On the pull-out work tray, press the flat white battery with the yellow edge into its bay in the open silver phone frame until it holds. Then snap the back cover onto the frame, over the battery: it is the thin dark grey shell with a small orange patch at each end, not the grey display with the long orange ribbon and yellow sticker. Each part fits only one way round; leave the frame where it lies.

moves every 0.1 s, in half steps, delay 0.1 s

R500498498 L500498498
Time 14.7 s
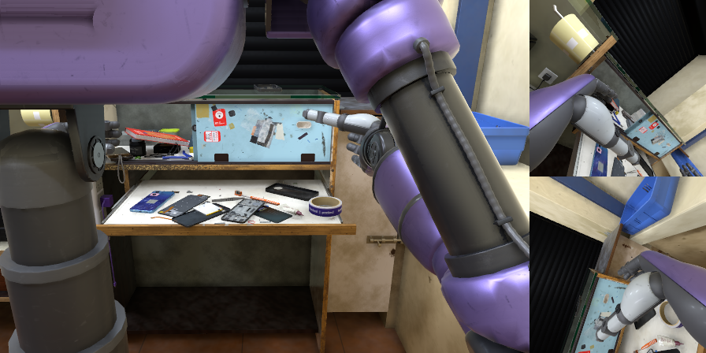C518 R549543511440492580574532559168t526482716i537682718m507683719r478684713l451681680e564564312 L390556524596503526526509404168t526518716i537318718m507317719r478316713l451319680e283574359

R502496498 L500496498
R502486498e486512527 L500486498e503492520
R500476498e474504529 L500474498e501478520
R499464496e472494529 L500464498e501468520
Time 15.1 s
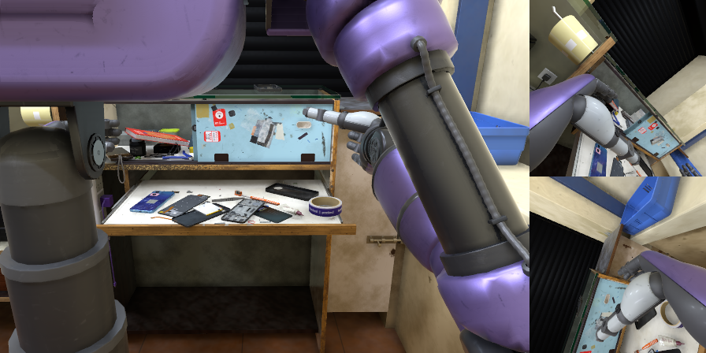C518 R549540511440492580574532559168t526482716i537682718m507683719r478684713l451681680e561563313 L390552524596503526526509404168t526518716i537318718m507317719r478316713l451319680e283571359

R501458496e473490531 L500458498e499462520
R502448498e473488533 L500450498e498460523
R500448498e475488535 L499448496e498458523
R500452498e479486532 L499452496e500460522
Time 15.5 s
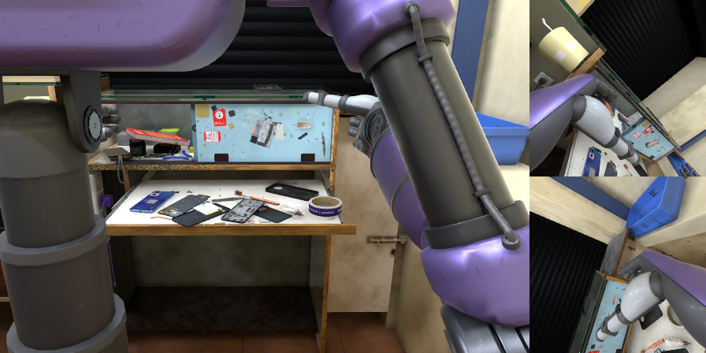C518 R549531511440492580574533559168t526482716i537682718m507683719r478684713l451681680e557559314 L390544524596503526526509404168t526518716i537318718m507317719r478316713l451319680e282564360

R500456498e481484530 L500456498e502462522
R501458496e483482529 L500448500e504464524
R501460496e487480529 L500444498i505496499e504464524
R501460496e487480529 L502436498i512495499e502462526
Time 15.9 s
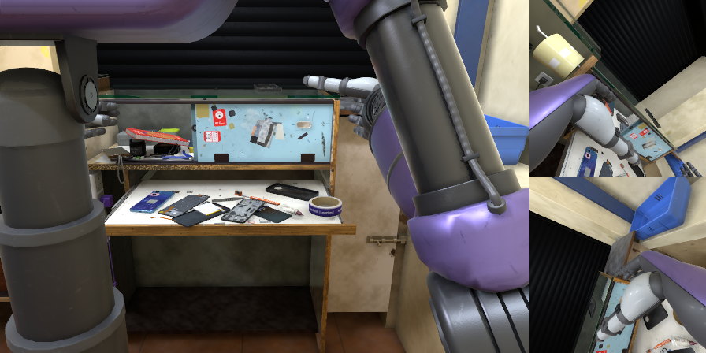C518 R549521512440493580574533558168t526482716i537682718m507683719r478684713l451681680e553553315 L389537524597504526525503403168t526518716i526322719m506317719r478316713l451319680e281555359

R501460496e487478529 L504430497i516493499e503462528
R501460494e485478529 L506418499i520490498e503462530
R501460494e483480531 L506416501i518488497e504462534
R501456494e485480531 L507404503i521488497e504464538
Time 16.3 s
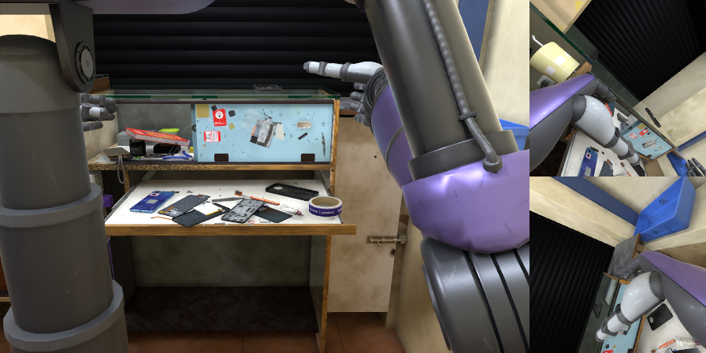C518 R549511512440493580574533558168t526482716i537682718m507683719r478684713l451681680e550543315 L389532522596509525525502403168t526519716i524325719m500317719r478316713l451319680e281543357

R501458494e485480533 L508394509i524485496m506500500e499462545
R503460491e485478531 L504386513i529487497e498460547
R501500492e498508527 L501494494502500500500i535490499m508498500r501500500e504498524
Re505528528 L501496496504498497500i538493499m509501500e506522525
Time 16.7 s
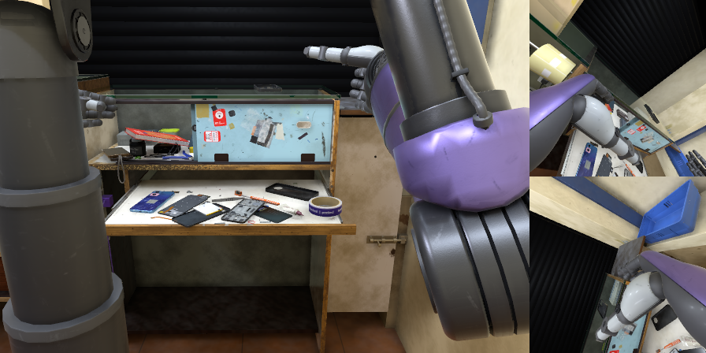C518 R549505512440493580574532559168t527481716i537682718m507683719r478684713l451681680e549537316 L389531520597515520521494402168t527519716i529316717m504316719r478316713l451319680e285538356

Li529495498
Li516498499m500501500
L512464500i515496498
Rt500503501i500497501m500497500r500497500l500498501 L513464494520502497500t500497501i505503500m499504500r500503500l500502501
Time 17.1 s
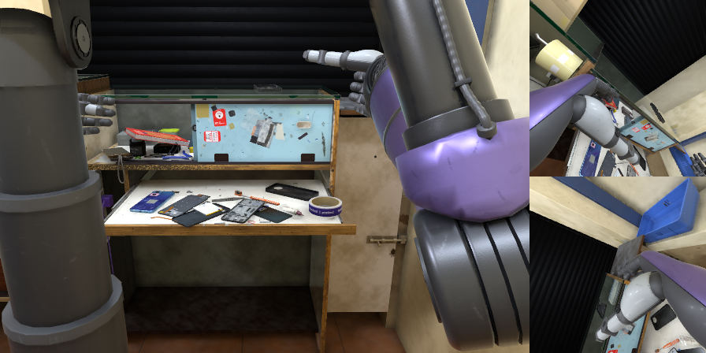C518 R549507512440493580574532559168t526481716i537682718m507683719r478684713l451681680e549539316 L388534520597513523524491403168t526518716i542318719m507318719r478316713l451319680e286540354

R497502494497498496500t500511501i500489501m500488500r500488500l500492505 L512478486520500501500t500489501i498515501m500513500r500511500l500508505
R487508496495498493500t500512501i500488501m500488500r500488500e515510528 L511492470519498505500i496518501r500512500
R481512493492498491500t500512500i500489500m500488500r500488500l500493503 L510514452516494511500t500487500i496517501m500513500r500512500l501507503
R477514494490496488500t500511500i500490500m500488500r500488500l501491504 L507536448507486515500t500489500i497514500m500513500r500512500l501509504
